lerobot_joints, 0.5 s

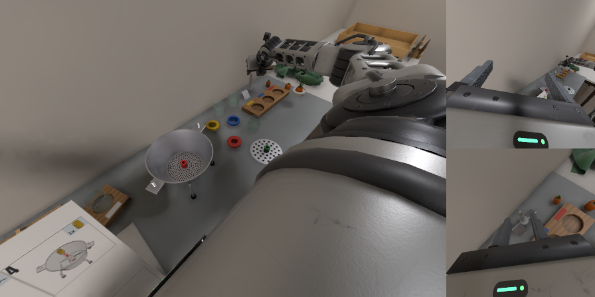R joints 52 75 -62 60 -117 37 34, 511 -693 139, 56 -42 -71, -60 -80 0, 40. L joints 19 63 62 122 -61 87 -7, 279 340 560, 74 -67 -8, -67 -73 -16, 110. Torso joints 468. Base. Head -46 52. Camera 92 -54 514, 43 -44 -79, -72 -70 0
{"right_j1.pos": 52.3, "right_j2.pos": 74.8, "right_j3.pos": -62.5, "right_j4.pos": 60.0, "right_j5.pos": -117.4, "right_j6.pos": 37.0, "right_j7.pos": 34.1, "right_grip.pos": 36, "left_j1.pos": 19.4, "left_j2.pos": 62.7, "left_j3.pos": 62.0, "left_j4.pos": 121.8, "left_j5.pos": -60.9, "left_j6.pos": 86.7, "left_j7.pos": -6.7, "left_grip.pos": 100, "t1.pos": 467.9, "forward.pos": 0.0, "left.pos": 0.0, "turn_left.pos": 0.0, "pan.pos": -45.9, "tilt.pos": 52.1}

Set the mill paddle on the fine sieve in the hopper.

{"right_j1.pos": 52.3, "right_j2.pos": 70.5, "right_j3.pos": -62.4, "right_j4.pos": 53.0, "right_j5.pos": -115.7, "right_j6.pos": 34.6, "right_j7.pos": 29.8, "right_grip.pos": 36, "left_j1.pos": 19.4, "left_j2.pos": 62.7, "left_j3.pos": 62.0, "left_j4.pos": 121.8, "left_j5.pos": -60.9, "left_j6.pos": 86.7, "left_j7.pos": -6.7, "left_grip.pos": 100, "t1.pos": 467.8, "forward.pos": 0.0, "left.pos": 0.0, "turn_left.pos": 0.0, "pan.pos": -45.8, "tilt.pos": 52.0}
